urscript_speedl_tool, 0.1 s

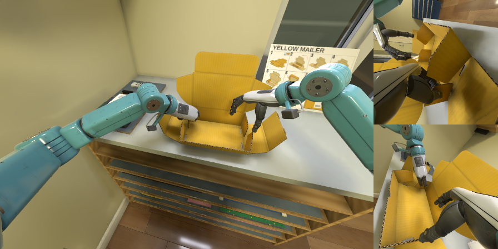R 196 317 366, -10 99 8, -58 -12 81, 81, tips 15 0 126, 21 95 126, 4 98 125. L 10 387 456, 9 78 62, -99 1 13, 0, tips 14 -41 124, 20 -53 125, 4 -53 125. Base. Head 14 43. Camera 1314, 0 68 73, 100 0 0

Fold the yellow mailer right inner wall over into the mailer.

speedl(in_tool([-0.056, -0.133, -0.066, -0.27, -0.02, 0.64]), a=5) # right
rq_move(36) # right
set_thumb([0.001, -0.042, -0.007]) # right
set_index([0.000, 0.019, -0.009]) # right
set_middle([0.000, 0.000, 0.000]) # right
speedl(in_tool([0.000, 0.000, 0.000, 0.00, 0.00, 0.00]), a=5) # left
rq_move(255) # left
set_thumb([0.000, 0.000, 0.000]) # left
set_index([0.000, 0.000, 0.000]) # left
set_middle([0.000, 0.000, 0.000]) # left
set_base([0.000, 0.000, 0.00])
set_head([0.00, 0.00])
